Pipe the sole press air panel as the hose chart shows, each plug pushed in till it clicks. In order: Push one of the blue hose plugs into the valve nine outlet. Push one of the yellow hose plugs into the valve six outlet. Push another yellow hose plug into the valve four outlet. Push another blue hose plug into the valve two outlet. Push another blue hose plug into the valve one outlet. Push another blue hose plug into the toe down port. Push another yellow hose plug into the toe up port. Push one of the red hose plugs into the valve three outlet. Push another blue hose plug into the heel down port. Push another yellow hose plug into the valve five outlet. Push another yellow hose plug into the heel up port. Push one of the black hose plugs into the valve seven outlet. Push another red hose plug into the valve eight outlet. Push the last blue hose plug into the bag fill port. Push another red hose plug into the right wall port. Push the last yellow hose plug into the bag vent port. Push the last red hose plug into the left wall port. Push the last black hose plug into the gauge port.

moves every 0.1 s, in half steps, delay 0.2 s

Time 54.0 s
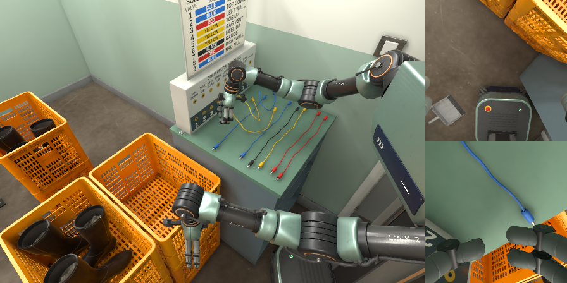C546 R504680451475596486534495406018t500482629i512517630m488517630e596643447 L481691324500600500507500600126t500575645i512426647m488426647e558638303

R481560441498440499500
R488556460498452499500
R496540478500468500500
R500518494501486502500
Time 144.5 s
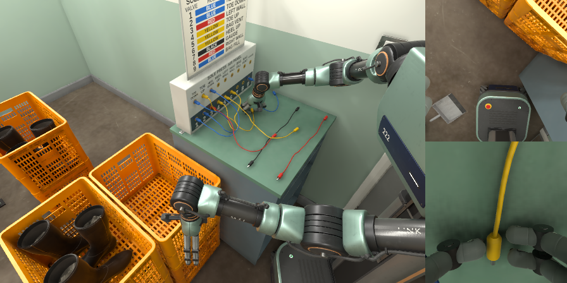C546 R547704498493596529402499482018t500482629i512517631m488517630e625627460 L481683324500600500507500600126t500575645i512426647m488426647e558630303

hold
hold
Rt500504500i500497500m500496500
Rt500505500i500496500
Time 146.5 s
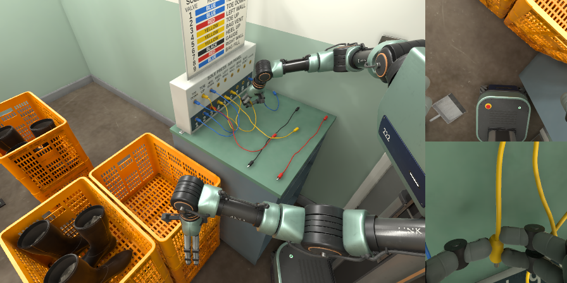C546 R542686494488596526407498464006t500487630i512510631m488512631e626613468 L481683324500600500507500600126t500575645i512426647m488426647e558630303

R414418475502452501500
R413432486504458499500t500516489m500485491
R418448497504464499500
R442474502502478499500t500518487i500486491m500484490
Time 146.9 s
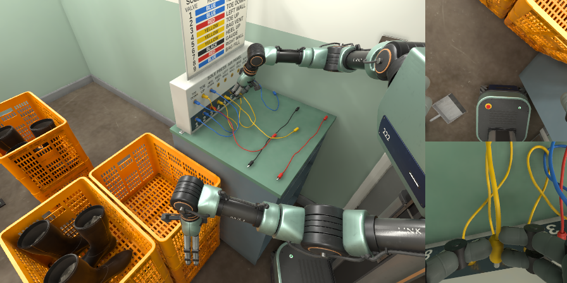C546 R526668488480596520425498434006t500488630i512510631m488512632e617616466 L481683324500600500507500600126t500575645i512426647m488426647e558630303

R471492506502490501500t500517488m500484491
R491498505t500516490i500488493m500485492
Rt500515490m500486492
hold
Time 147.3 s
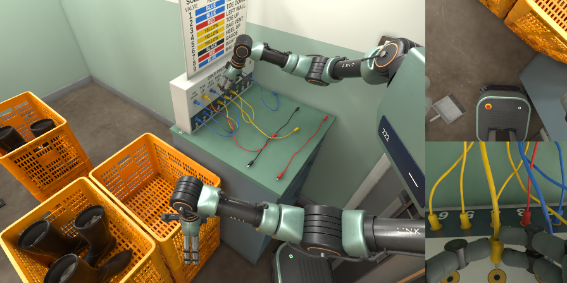C546 R513662488478596517438500422006t500488630i512510631m488512632e602624459 L481684324500600500507500600126t500575645i512426647m488426647e558631303

hold
hold
hold
hold
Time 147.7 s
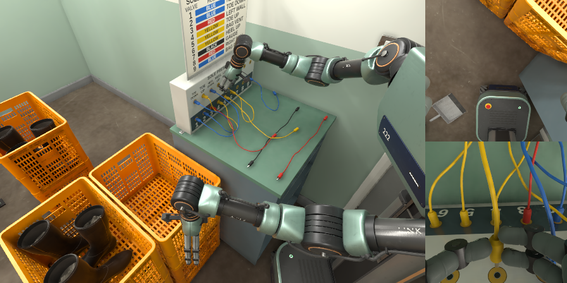C546 R512662489477596518438500421006t500488630i512510631m488512632e601624459 L481683324500600500507500600126t500575645i512426647m488426647e558631303

R503498497
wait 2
R493490506499498496500
R487486512496496495500
R484490511
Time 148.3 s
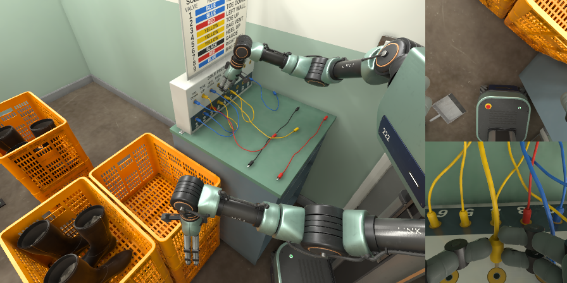C546 R512662488477596518438500421006t500488630i512510631m488512632e601624459 L481683324500600500507500600126t500575645i512426647m488426647e558630303

R492498507
R495502504
R497502503
R493500504
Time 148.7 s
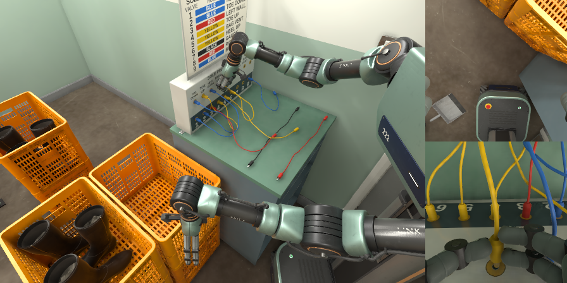C546 R509661491479596516440500420006t500488630i512510631m488512632e596624457 L481684324500600500507500600126t500575645i512426647m488426647e558630303

R492498507
R490498507
R488496508t500517488i500486491m500484491
R486496510t500519486i500485490m500483489
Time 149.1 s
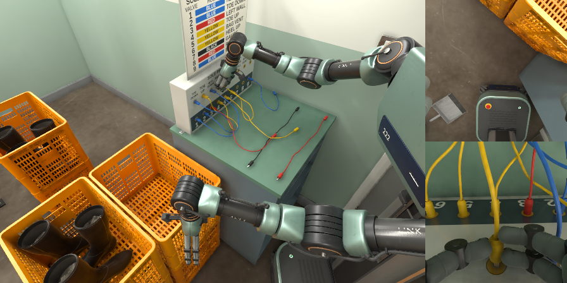C546 R508662492479596516440500420006t500488630i512510631m488512632e593624455 L481683324500600500507500600126t500575645i512426647m488426647e558631303

R486498510t500521484i500483489m500481488
R484496511
R483496513
R483498513
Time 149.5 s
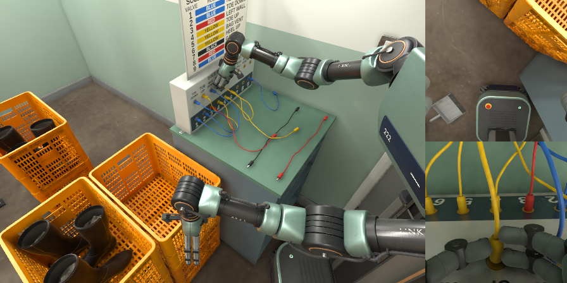C546 R506662494479597516439500420006t500488630i512510631m488512632e590623454 L482683324500600500507500600126t500575645i512426647m488426647e558630303

hold
hold
hold
R495496504t500520485i500484489
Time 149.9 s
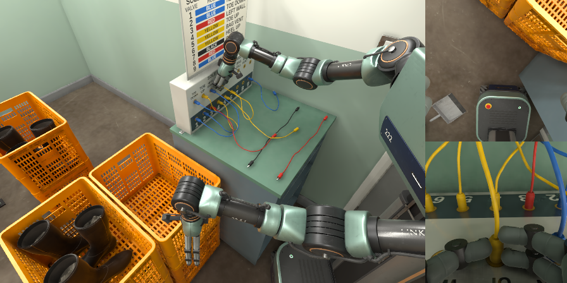C546 R506662494480597516439500420006t500488630i512510631m488512632e588623453 L482683323500600500507500600126t500575645i512426647m488426647e558630303

R499498498t500515489i500489492m500486492
R507498494t500504496i500499497m500497497
R511496488t500495499i500506499m500504499
R516486485t500494500i500508500m500506499
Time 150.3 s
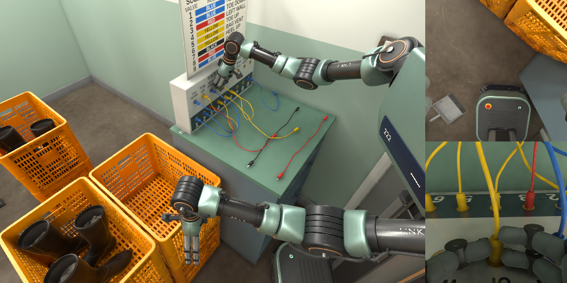C546 R506662494479596516439500420006t500488630i512510631m488512632e589623454 L481683324500600500507500600126t500575645i512426647m488426647e558630303

R520474482t500493500i500508500m500507499
R522468483500506500500t500496500i500504500m500504500
R522474481499516498500t500499500i500501500m500501500
R533480472496530495500t500501500
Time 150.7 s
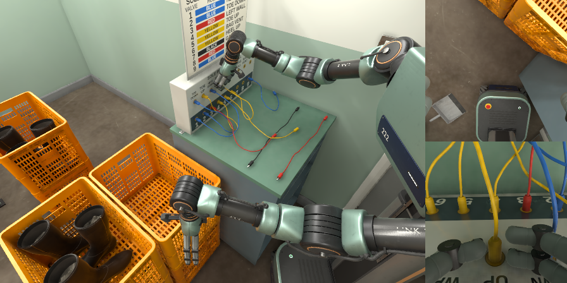C546 R508660492479596516439500420018t500481630i512517630m488517630e593623456 L481683324500600500507500600126t500575645i512426647m488426647e558631303

R546488457496542493500
R560500449495550491500
R567512445497552490500
R570520446497550490500
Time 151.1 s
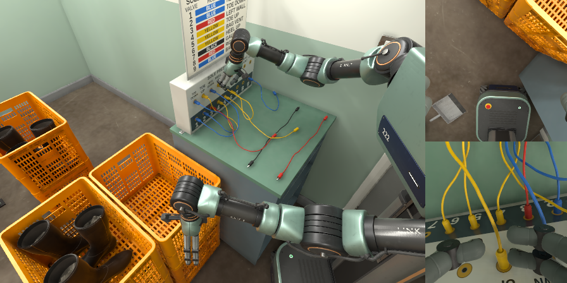C546 R515656485486597519422501437019t500482630i512517631m488517630e597623457 L481684324500600500507500600126t500575645i512426647m488426647e558630303

R572528446497552490500
R570534448498552492500
R567536451498550494500
R568536453499548496500
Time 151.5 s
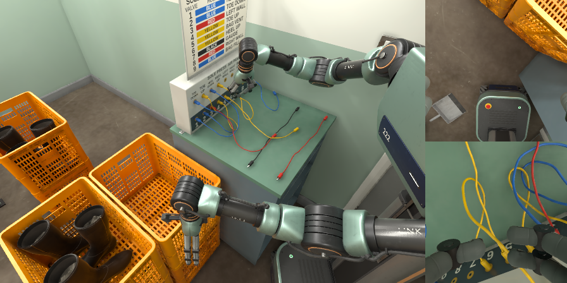C546 R530662475500598520405506469018t500482630i512517631m488517630e606625459 L481683324500600500507500600126t500575645i512426647m488426647e558630303

R568538455499548498500
R569542457499548502500
R567544458499546504500
R565544460497546505500
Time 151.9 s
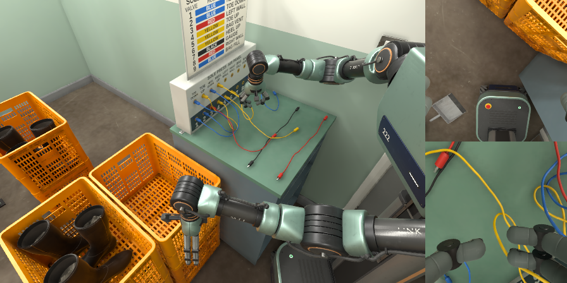C546 R543670465508598519400508502018t500482630i512517631m488517630e616625461 L481684324500600500507500600126t500575645i512426647m488426647e558630303

R564546463498548507500
R561546468498548507500
R561550468496548507500
R558556471495550510500
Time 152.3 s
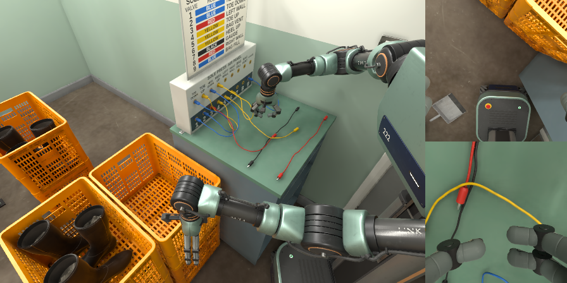C546 R556680458509598515406503535018t500482630i512517631m488517630e627617466 L481683324500600500507500600126t500575645i512426647m488426647e558630303

R555560474495552510500
R538548481495540506500
R518530491497524503500
R507514496498512501500
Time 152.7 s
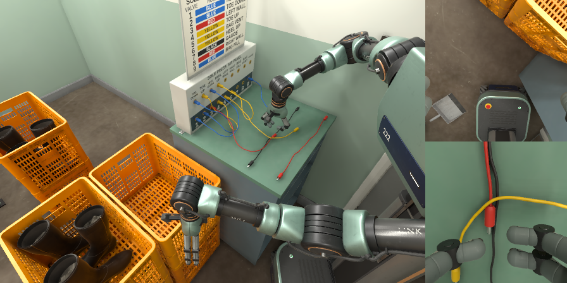C546 R567692452508599509424500565018t500482630i512517631m488517630e633606470 L481683324500600500507500600126t500575645i512426647m488426647e558630303

hold
hold
hold
hold
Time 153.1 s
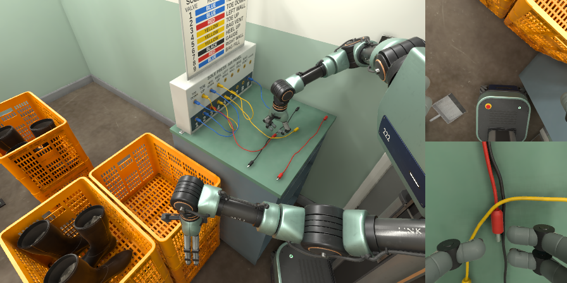C546 R568695452508599507429500570018t500482630i512517631m488517630e636609468 L481684324500600500507500600126t500575645i512426647m488426647e558630303

hold
R502496499
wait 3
R502514501501500502500
R501528504
R501534502501498502500
R502528499
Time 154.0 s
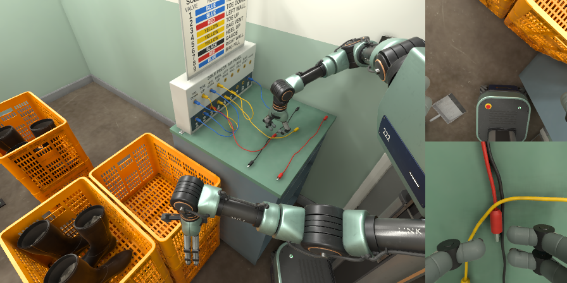C546 R568696452508599508429500570018t500482630i512517631m488517630e636611468 L481683324500600500507500600126t500575645i512426647m488426647e558630303

R501520496
R498514494
R498508492
R496500493
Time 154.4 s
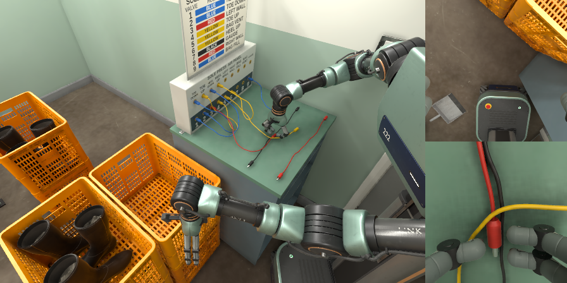C546 R568702452507599508428500569018t500482630i512517631m488517630e639621462 L481683324500600500507500600126t500575645i512426647m488426647e558630303

hold
hold
hold
hold
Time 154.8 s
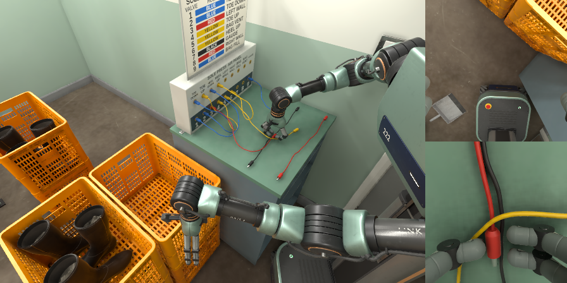C546 R567704451507599508428500569018t500482630i512517631m488517630e639625459 L481683324500600500507500600126t500575645i512426647m488426647e558630303

hold
hold
R503498497t500505500i500495500m500495500
R505498496
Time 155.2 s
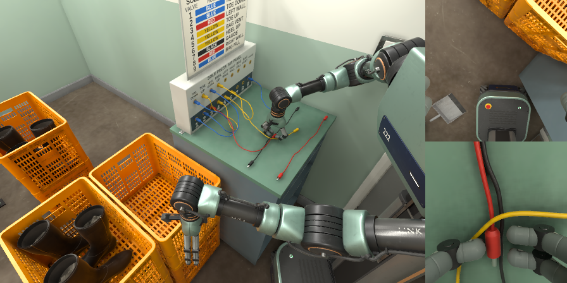C546 R567704451507599508428500569018t500482630i512517631m488517630e639625459 L481683324500600500507500600126t500575645i512426647m488426647e558630303

Ri500495500
Rt500503500i500495500m500495500
Rt500503500i500495500m500495500
R501496498t500498500i500500499m500498500
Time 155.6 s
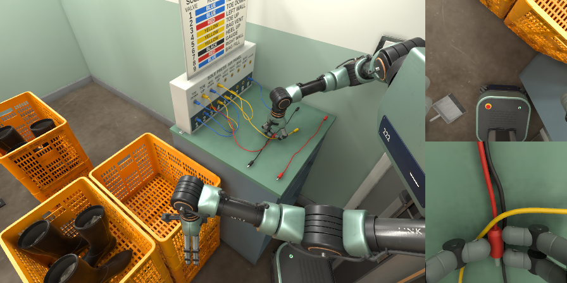C546 R567704451507599508428500569009t500486630i512513631m488513630e640625459 L481683324500600500507500600126t500575645i512426647m488426647e558630303

R503492497t500502498i500498499m500498499
R501488498t500505496i500495497m500496497
R501482504t500506497i500495498m500496498
R499480511500498500500
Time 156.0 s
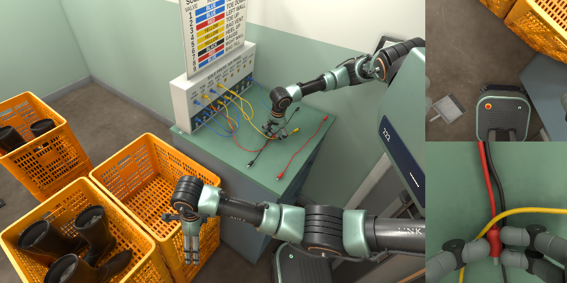C546 R568703451507599508428499569007t500486629i512511630m488511630e639624460 L481684324500600500507500600126t500575645i512426647m488426647e558630303

R498484528500494500500t500504498i500496498m500497499
R495492539500490500500t500503499i500497499m500497499
R493496542502490499500t500502503i500498502m500497502
hold
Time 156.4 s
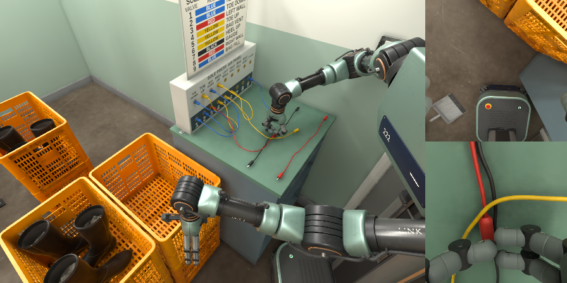C546 R567700455507599508426500567000t500492627i512506628m488507629e638619464 L481683324500600500507500600126t500575645i512426647m488426647e558630303

R501496504500498500500t500500502i500501502m500501502
Rt500501499i500499499m500499499
Rt500504497i500496498m500496498
Rt500506496i500495497m500495497
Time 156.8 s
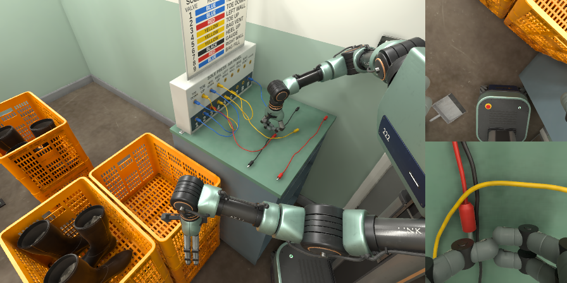C546 R566700459507599508424500565000t500493629i512505630m488505631e636615465 L481683324500600500507500600126t500575645i512426647m488426647e558630303

R502488499t500503498i500498499m500498499
R501474498t500495500i500506500m500506500
R501470498499504496500t500488502i500512501m500512501
R502478499495508491500t500487502i500512501m500513501
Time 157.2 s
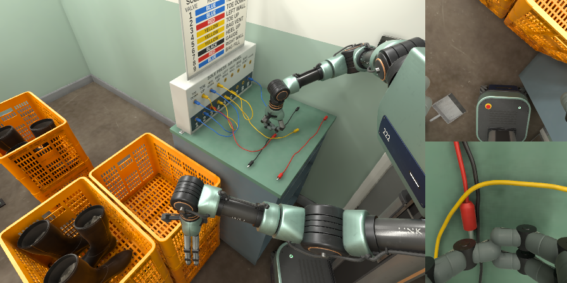C546 R566699459507599509424499565000t500495628i512504629m488504629e636614466 L481683324500600500507500600126t500575645i512426647m488426647e558630303

R503494503493510492500i500509501m500509501
R504512507493510498500
R504516507t500499500
hold
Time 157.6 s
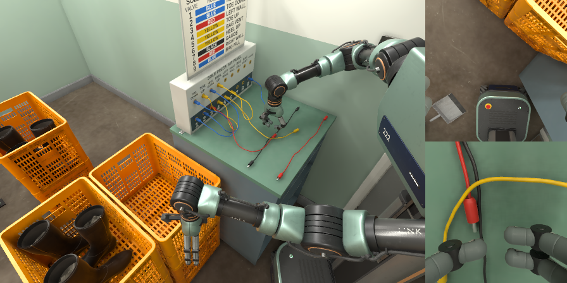C546 R566696460512599505427505569016t500482629i512516630m488516630e634612468 L481684324500600500507500600126t500575645i512426647m488426647e558630303

hold
hold
L501496498
R502486499e501496498 L501486498e498486501
R504470499e501478498 L502470499e498470501
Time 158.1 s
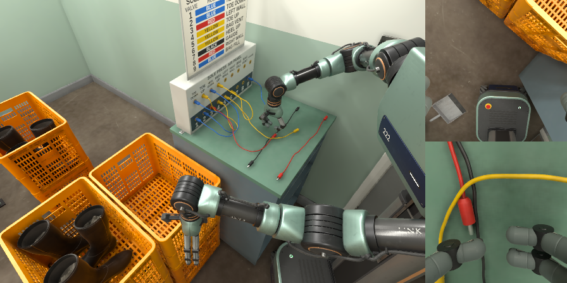C546 R566698460511599504429506570018t500482629i512517630m488517631e634614467 L481683324500600500507500600126t500575645i512426647m488426647e558630303

R504454499e500458500 L504454499e498456501
R503442497e497444505 L503444497e498452501
R503444497e497446505 L503446497e498452501
R503450497e498454501 L501450498e496452501
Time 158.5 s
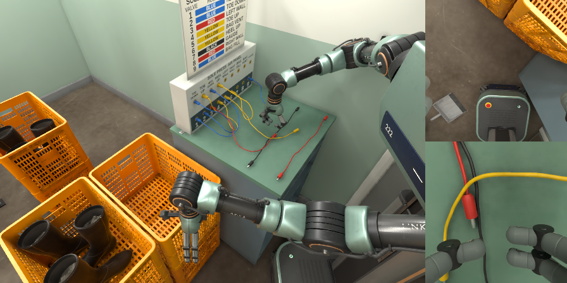C546 R566693460511599504429506570018t500482629i512517630m488517631e634608467 L481678324500600500507500600126t500575645i512426647m488426647e558626303

R502454499e499460498 L501454498e498452499
R502454499e499462498 L501454498e498454499
R504456499e501464498 L503458497e498456499
R504460499e502472493 L503462497e498454499
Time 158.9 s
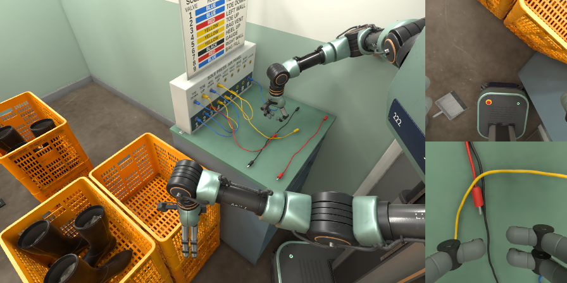C546 R566683460511599504429505570018t500482629i512517630m488517631e634597468 L481668324500600500507500600126t500575645i512426647m488426647e558616303

R504472499e504490486 L503474497e498460499
hold
hold
hold
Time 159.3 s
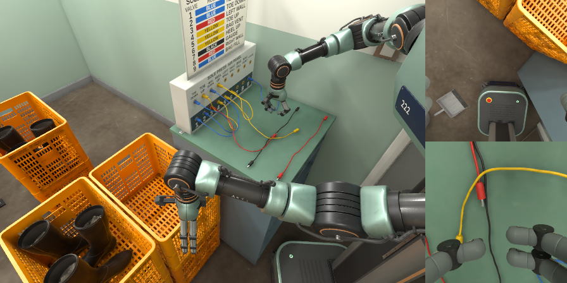C546 R566675461511599504429505570018t500482629i512517630m488517631e634590467 L481661324500600500507500600126t500575645i512426647m488426647e558608303

hold
hold
B501502496
R503496497 B506508482
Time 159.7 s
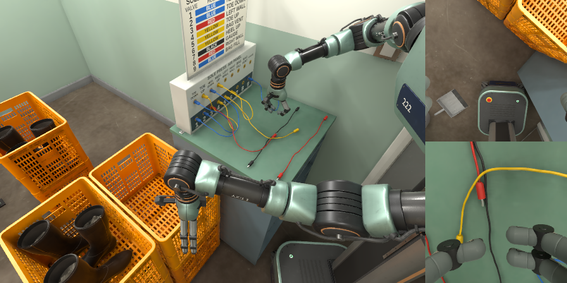C546 R566675460511599504429506570018t500482629i512517630m488517631e635591466 L481661324500600500507500600126t500575645i512426647m488426647e558607303

B513516465
B518522453
B517522453
B512516465
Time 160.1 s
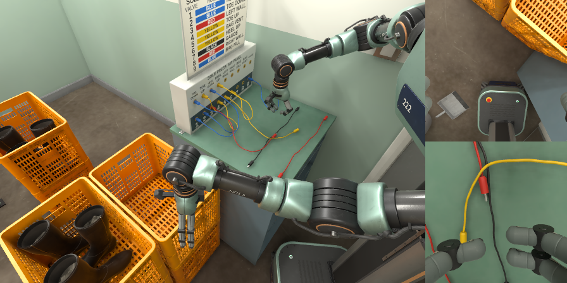C546 R570675461511599503432505573018t500482629i512517630m488517631e638591464 L479660329500600500511500599126t500575645i512426647m488426647e554607304

B506508483
hold
hold
hold
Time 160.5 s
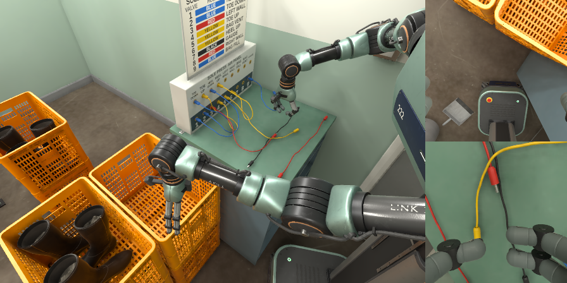C546 R576675459512599502440505580018t500482629i512517630m488517631e645591456 L471661337501600500521500598126t500575645i512426647m488426647e546607306

hold
hold
hold
hold
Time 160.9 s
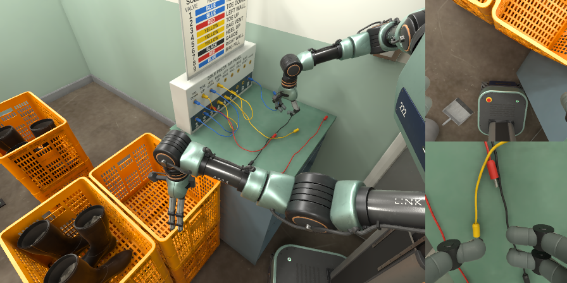C546 R578675461511599502440506580018t500482629i512517630m488517631e646591457 L474660339500600500521500598126t500575645i512426647m488426647e546607306

hold
hold
R504496499
R504490499
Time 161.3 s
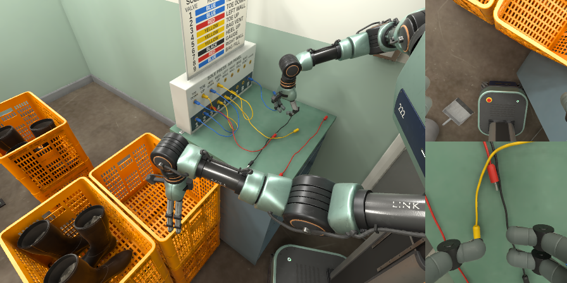C546 R576675460512599502440505579018t500482629i512517630m488517631e645591457 L473661338500600500521500598126t500575645i512426647m488426647e546607306

R505482503502498499500
R519482522503494495500
R536488544504490491500
R554502570505486488500
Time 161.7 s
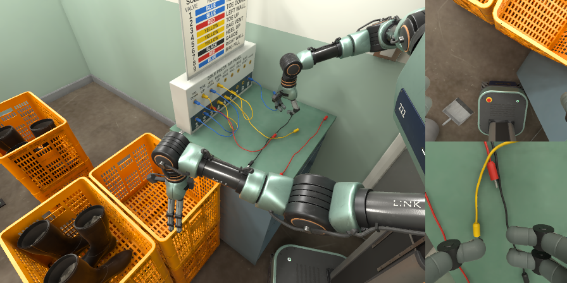C546 R577674461512599502439505579018t500482629i512517630m488517631e645588458 L473661338500600500521500598126t500575645i512426647m488426647e546607306

R561518582507484490500
R569530588510482491500
R569536586510482493500
R568540584512484497500
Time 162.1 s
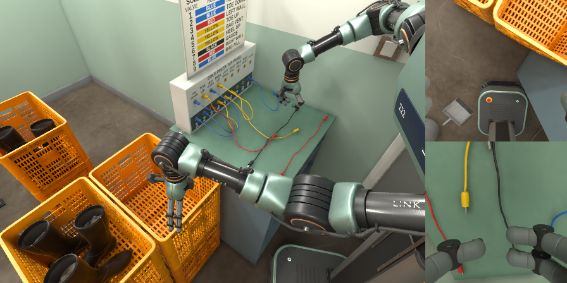C546 R586675474518598507433507574018t500482629i512517630m488517631e642574463 L473661338500600500521500598126t500575645i512426647m488426647e546607306

R566546577513484500500
R559554568513484502500
R549558554514486504500
R529546529510492505500
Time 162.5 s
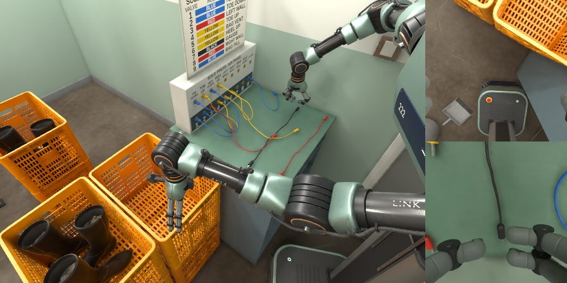C546 R599684492520597517425504565018t500482629i512517630m488517631e645574463 L473661338500600500521500598126t500575645i512426647m488426647e546607306

R514532511
R502516499
R499504498
hold
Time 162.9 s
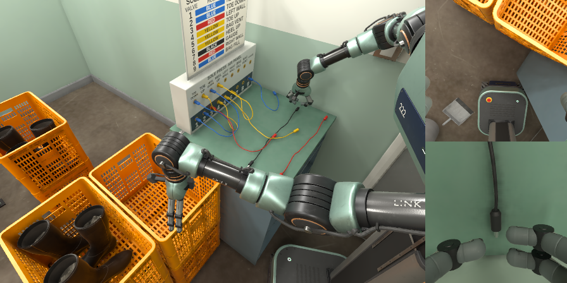C546 R607694500516596524420498560018t500482629i512517630m488517631e651587457 L473660338500600500521500598126t500575645i512426647m488426647e546607306

hold
R502512499502502499500
R500528500
R499536498500502500500
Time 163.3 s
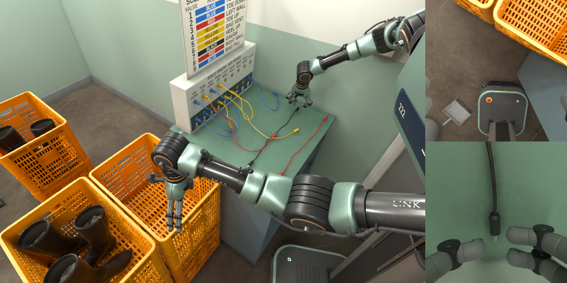C546 R606695500516596524420498560018t500482629i512517630m488517631e651588456 L473661338500600500521500598126t500575645i512426647m488426647e546607306

R499532498500502500500
R501526498
R501518498
R501508498
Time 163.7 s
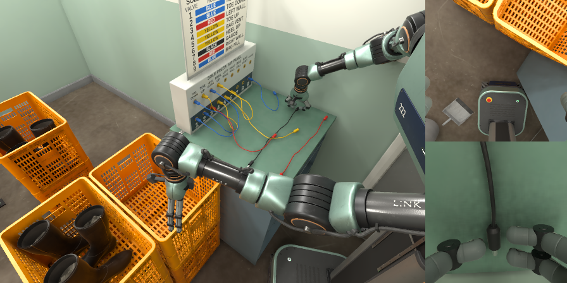C546 R606702501517596524421498562018t500482629i512517630m488517631e650598451 L473661338500600500521500598126t500575645i512426647m488426647e546607306

hold
hold
Rt500505500i500497501m500496500
Rt500506500i500496501m500495500 L501498498
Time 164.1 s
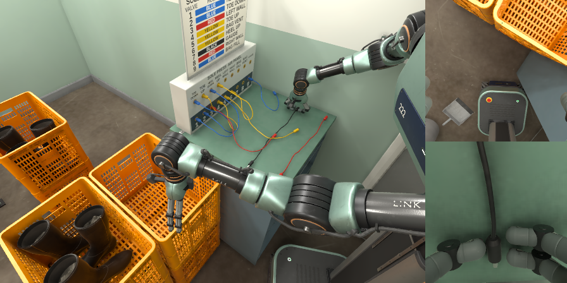C546 R606704501517596524421498562017t500482629i512517630m488517631e649602449 L473661338500600500521500598126t500575645i512426647m488426647e546607306

Ri500496501m500495500
Rt500504500i500496501m500495500
Rt500498500i500496501m500499500
Ri500496501
